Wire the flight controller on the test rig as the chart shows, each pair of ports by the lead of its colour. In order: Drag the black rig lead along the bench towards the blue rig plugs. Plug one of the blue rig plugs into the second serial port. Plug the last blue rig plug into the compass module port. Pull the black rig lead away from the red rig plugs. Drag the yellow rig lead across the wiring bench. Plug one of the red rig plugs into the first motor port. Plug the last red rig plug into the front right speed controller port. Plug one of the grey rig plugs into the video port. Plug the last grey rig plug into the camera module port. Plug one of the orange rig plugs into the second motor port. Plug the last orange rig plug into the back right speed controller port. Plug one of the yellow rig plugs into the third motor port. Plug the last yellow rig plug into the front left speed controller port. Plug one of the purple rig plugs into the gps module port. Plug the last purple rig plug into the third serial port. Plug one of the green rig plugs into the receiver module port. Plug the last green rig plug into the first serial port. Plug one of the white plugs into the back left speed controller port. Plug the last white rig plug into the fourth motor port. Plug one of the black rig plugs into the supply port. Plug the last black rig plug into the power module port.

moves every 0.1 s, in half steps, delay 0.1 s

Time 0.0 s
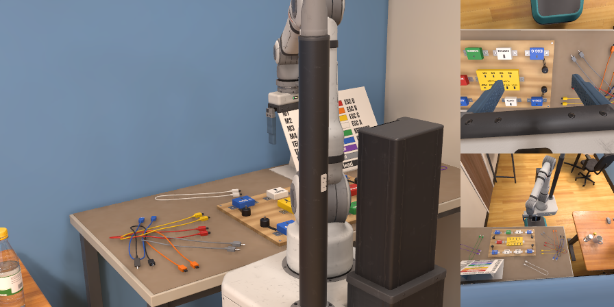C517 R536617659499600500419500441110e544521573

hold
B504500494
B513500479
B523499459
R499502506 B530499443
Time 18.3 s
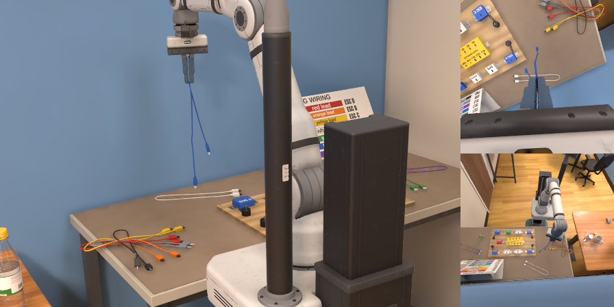C517 R470585697500600499401500489003e515530615

R547588532502514500500
R527578519
R515564510500504498500
R506536503
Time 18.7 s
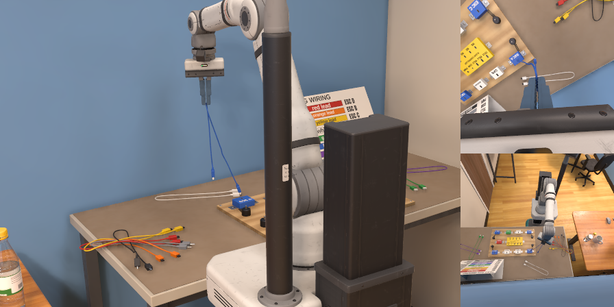C517 R479602703499600500400499497003e519531618

R500512500
hold
hold
hold
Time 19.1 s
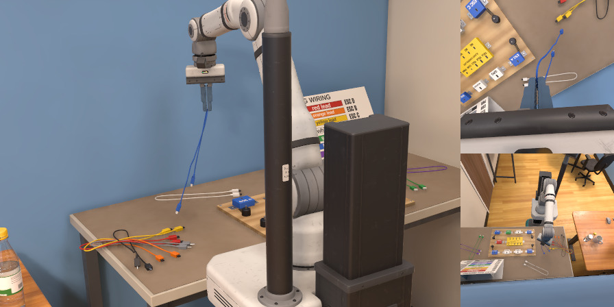C517 R479606703500600500400500498003e518531619

hold
hold
hold
hold
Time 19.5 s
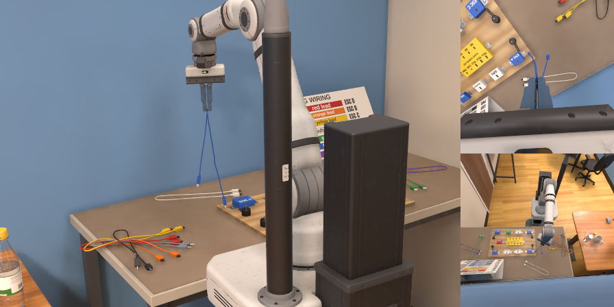C517 R479605703500600500400500498003e518531619

hold
hold
hold
hold
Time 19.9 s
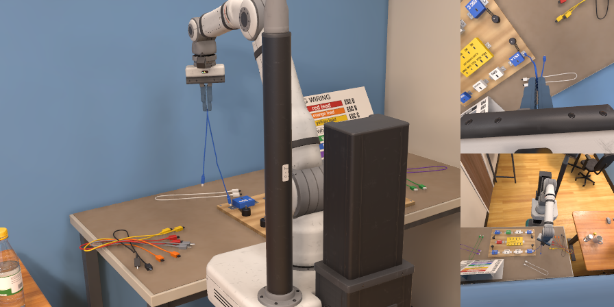C517 R479605703500600500400500498003e518531619

hold
hold
hold
hold
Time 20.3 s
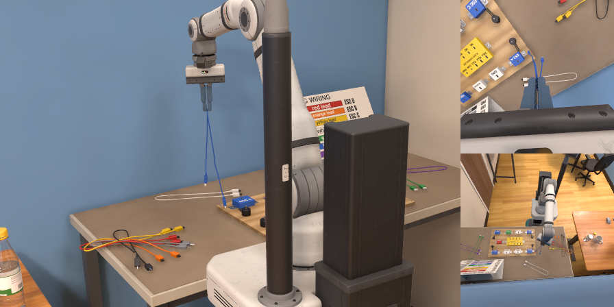C517 R479605703500600500400500498003e518531619

hold
hold
hold
hold
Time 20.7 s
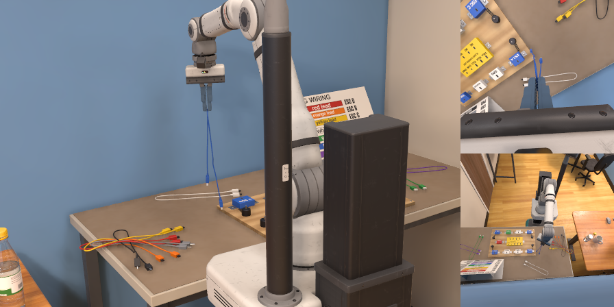C517 R479605703500600500400500498003e518531619

hold
hold
hold
hold
